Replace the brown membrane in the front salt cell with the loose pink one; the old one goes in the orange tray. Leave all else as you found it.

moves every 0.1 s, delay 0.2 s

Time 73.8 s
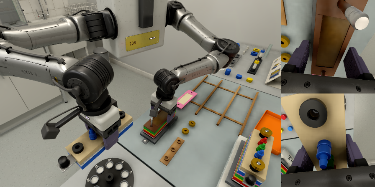C538 R474589315500600500423500563056e398539345 L522628372500600500422500563068e590575417

L500499500500500500460
L500500500499500500460
L500500499
L500500499500500500460
L500500499500500500460
L500500500500500500490
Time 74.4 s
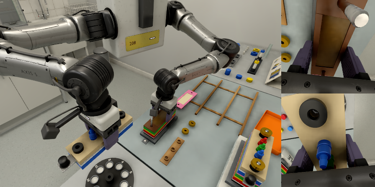C538 R474589315500600500423500563056e398539345 L522628372500600499422500563055e590575417

L500500500500500500490
L500500500500500500490
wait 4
L499492499
L500484499e501488497
L500477499
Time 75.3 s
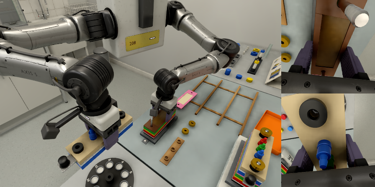C538 R474589315500600500423500563056e398539345 L522628372500600499422500563055e590575417

L500472499
L500470500
L500469500
L501469499
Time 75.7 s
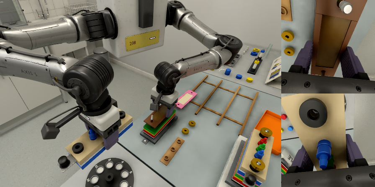C538 R474589315500600500423500563056e398539345 L522620372500600499422500563055e591570416

L504470500
L513476502500501500500
L522482503
L535492505501501500500
